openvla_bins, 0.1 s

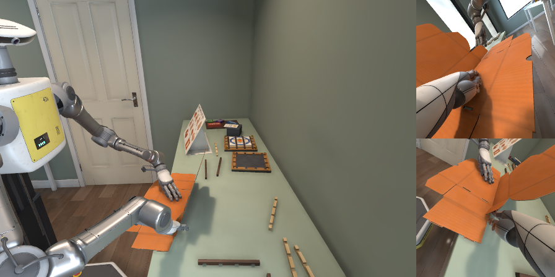R -152 416 866, -3 98 22, 29 -20 93, 37, tips 30 104 101, 28 153 108, 5 162 115, -19 156 105. L -223 323 1255, 15 97 20, -53 -10 84, 34, tips 32 -110 93, 29 -155 105, 5 -165 110, -19 -157 105. Base. Camera 1524, -2 -92 -39

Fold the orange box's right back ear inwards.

121 120 131 118 127 131 90 128 128 128 128 128 128 128 128 128 128 128 128 128 128 128 128 128 128 92 128 127 127 128 128 128 128 128 129 128 128 128 128 128 128
